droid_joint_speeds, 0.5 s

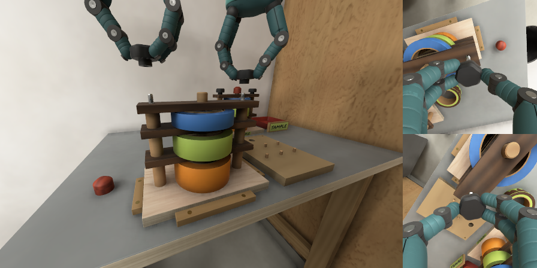R joints 103 80 -55 121 -70 101 -150, 400 -228 1042, 1 0 -100, 79 61 0, 25, tips 0 -20 145, 12 22 147, -12 21 146. L joints 142 36 -93 92 -55 81 146, 413 -54 1063, 0 1 -100, 39 92 1, 25, tips 0 21 145, 12 -20 146, -12 -21 146. Torso joints 431. Base. Head -25 18. Camera 188 -39 1009, 86 -39 -32, -42 -91 0

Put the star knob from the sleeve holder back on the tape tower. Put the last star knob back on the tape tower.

[-0.02, 0.01, 0.00, 0.01, -0.01, -0.02, 0.00, 0.92, 0.000, 0.000, 0.000, 0.000, 0.000, 0.000, 0.000, 0.000, 0.000, -0.05, -0.03, -0.04, 0.04, -0.06, -0.09, 0.05, 0.92, 0.000, 0.000, 0.000, 0.000, 0.000, 0.000, 0.000, 0.000, 0.000, 0.000, 0.000, 0.000, 0.000, 0.00, 0.00]
